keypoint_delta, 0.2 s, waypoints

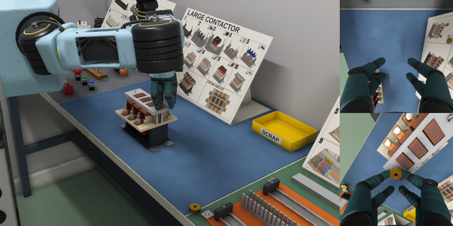R 2 539 1089, 9 100 -2, 19 0 98, 22, tips 19 -20 131, 19 18 131, -19 12 130, -19 -12 130. L -63 519 1370, 0 100 0, 81 0 59, 45, tips 19 31 131, 19 -30 131, -19 -30 131, -19 30 131. Base. Camera 681, 1 47 88, 100 -3 0

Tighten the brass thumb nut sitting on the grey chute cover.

R498501498491499513502499468t500527487i500462477m500467478r500533478 L500500500497500497504500503t500500500i500500500m500500500r500500500 B500500500
